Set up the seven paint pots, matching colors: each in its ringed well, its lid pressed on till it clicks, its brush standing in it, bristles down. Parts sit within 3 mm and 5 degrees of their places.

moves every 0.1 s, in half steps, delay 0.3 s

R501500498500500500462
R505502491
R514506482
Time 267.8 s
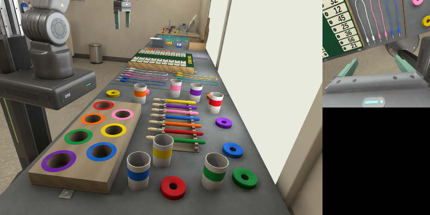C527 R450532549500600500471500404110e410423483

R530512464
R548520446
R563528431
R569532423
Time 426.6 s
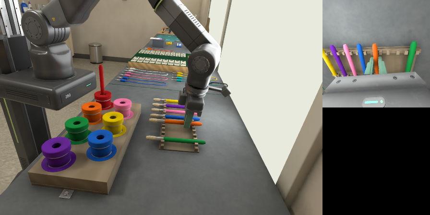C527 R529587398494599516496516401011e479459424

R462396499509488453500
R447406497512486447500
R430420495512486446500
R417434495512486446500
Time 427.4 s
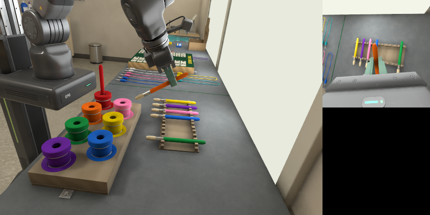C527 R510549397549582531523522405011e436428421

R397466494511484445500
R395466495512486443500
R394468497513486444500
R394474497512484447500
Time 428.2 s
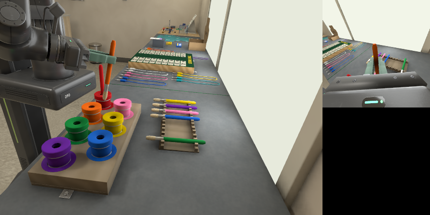C527 R465535394583517553553504415011e413437390

R489518503
hold
hold
hold
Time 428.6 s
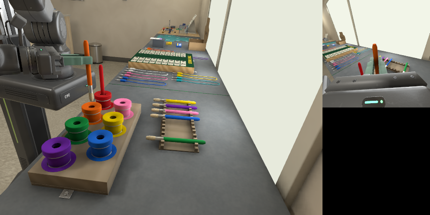C527 R454538393583507556556500417011e409442382

hold
hold
R502500501
hold
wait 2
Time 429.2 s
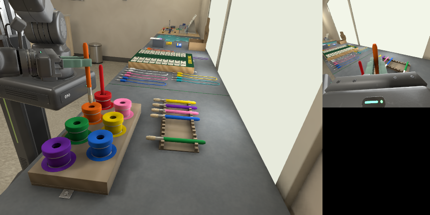C527 R454539393582507556556500417011e409442382

R501514503500500500509
R501528503
R499548502
R499564502
R499568502500500500509
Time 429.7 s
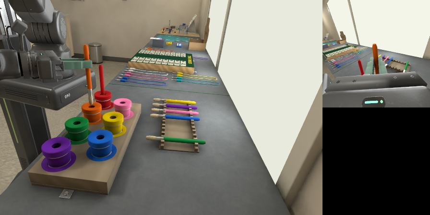C527 R455542393582507556556500417011e410445379

R501562503500500500509
R501546503
R501530503
R499516502499500502509
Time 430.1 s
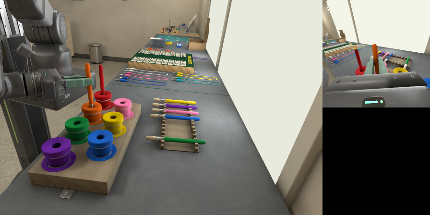C527 R455556393582506556556500417012e412458367

R499508502
hold
R501502503500500500521
hold
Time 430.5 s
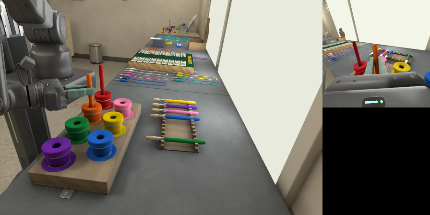C527 R455560393582507556556500417013e412462364

hold
R499498502
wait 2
R489496494
R478490486
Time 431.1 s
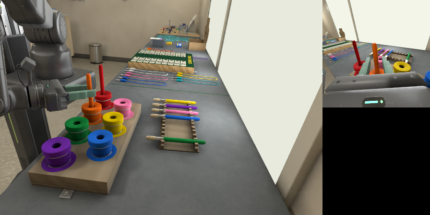C527 R455560393582507556556501417034e412462364

R471470483
R471448483
R480424483
R491412482
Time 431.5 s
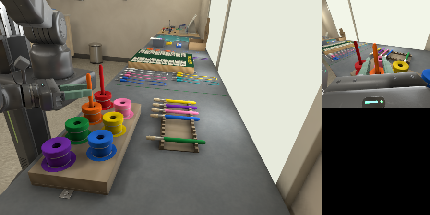C527 R451558390582507556556501417034e409459365

R516422481497500505500
R545446478497504514500
R575478473494508529500
R592502471491510543500
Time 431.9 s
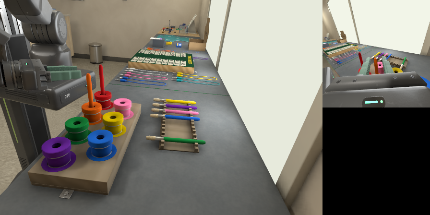C527 R449541386582509556556501417034e406445379

R601520471489512551500
R602530472489514555500
R601538474489516555500
R598540476487516556500
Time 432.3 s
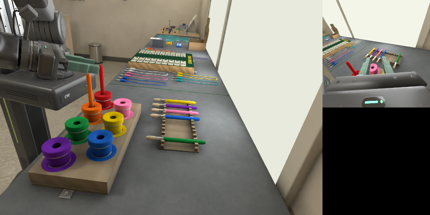C527 R468540380579536550549511414034e415435394

R597540478487514556500
R598538481487514556500
R597540487487514556500
R595540491487514556500
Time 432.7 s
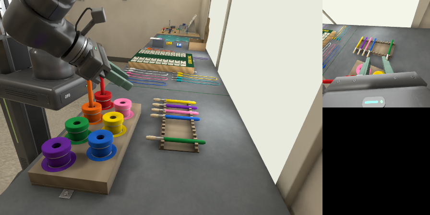C527 R489548374562569538533521408034e429432404

R594542497488514554500
R590546504488514554500
R583554514488514554500
R574560518488514550500
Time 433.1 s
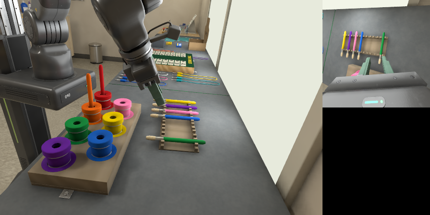C527 R510557372531591526514523404034e449439410

R555570515491510538500
R535574511495506522500
R515560506497504510500
R504538502
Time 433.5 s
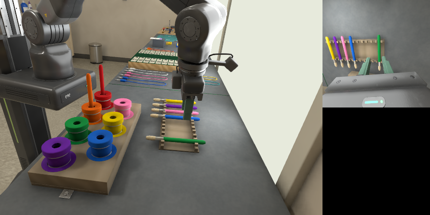C527 R526570375498599517498517401034e471455412

R499516502
hold
R499498502
hold
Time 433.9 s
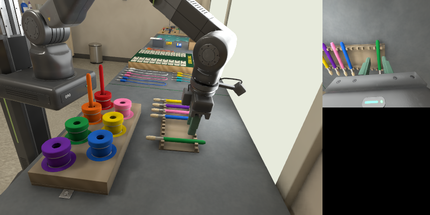C527 R529579376493598516496516401034e477462412

hold
hold
R497498501
hold
R497496501
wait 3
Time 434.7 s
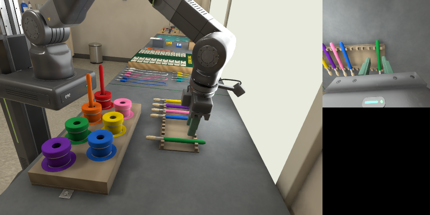C527 R529579376494599516496516401034e476462412

R497512501
R496528503
R496544503
R497550501
R497542501
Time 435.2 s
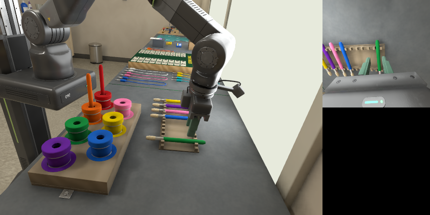C527 R528582376494598516496516401034e477463411

R500526500
R499512502
hold
hold
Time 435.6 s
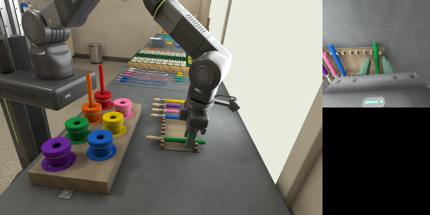C527 R528591376494598516496516401034e480469410

R499498502500500500466
hold
hold
hold
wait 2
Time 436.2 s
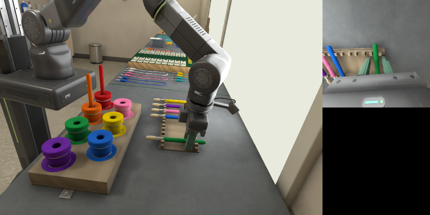C527 R528592376494598516496516401034e481469410

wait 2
R498488499
R498472499
R497446501499500497500
R495424502499500493500
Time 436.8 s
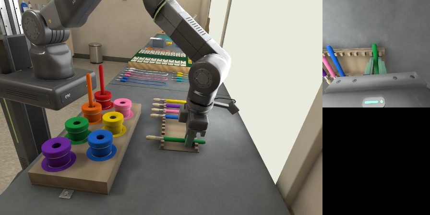C527 R528591376494598516496516401011e480468410

R488408501500498482500
R482402500502498470500
R471402499502498458500
R459408497502496454500
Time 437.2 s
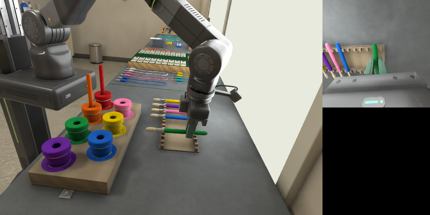C527 R528579376498599516497516401011e473457412

R444418496501496451500
R431430494502496449500
R421444493502496449500
R414456492502496449500
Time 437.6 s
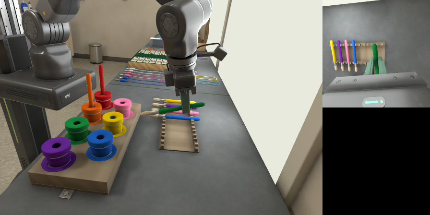C527 R521558375528594517504517401011e451438414

R411464494502496449500
R409468493502496449500
R407468492502494449500
R407468492503494447500
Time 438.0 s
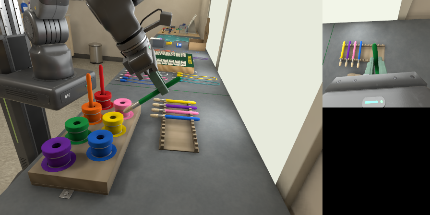C527 R503547373561577519512514402011e431430412

R406468494501496446500
R404468493500496448500
R402472494501496451500
R402480494502496454500
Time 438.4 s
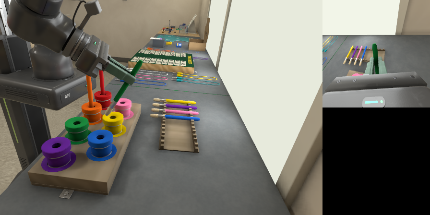C527 R483541371585547522520509402011e417431401

R411492494501496464500
R426506495501496476500
R453516500499496488500
R478520502500498496500
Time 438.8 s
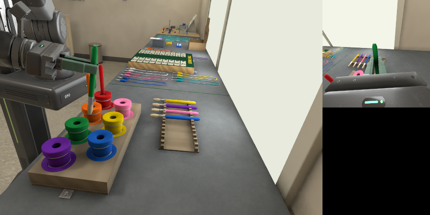C527 R461535369596515523523502403011e403438386

R495514502
hold
hold
hold
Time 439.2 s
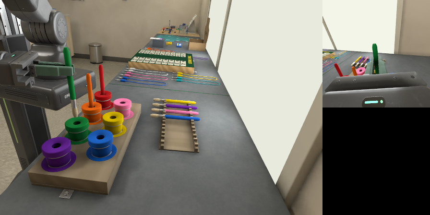C527 R452538368597506525525500403011e399444379

R501500503
hold
R503502504
hold
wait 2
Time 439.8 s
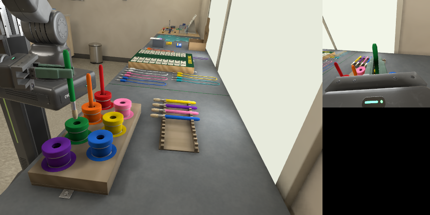C527 R452539368597507525525500403011e399444379

R501510503500500500509
R501526503
R502548501
R500564500
R499568502499500502509
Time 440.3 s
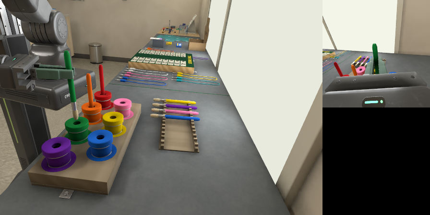C527 R453541368597507525525500403011e399446377

R499562502499500502509
R501546503
R501530503
R501516503500500500509
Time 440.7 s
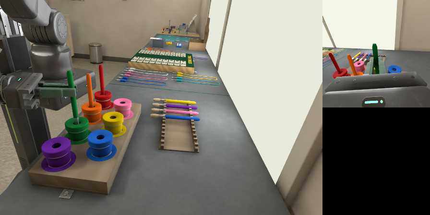C527 R453554368597507525525500403012e399458366

R501508503
hold
R500502500497500501522
hold
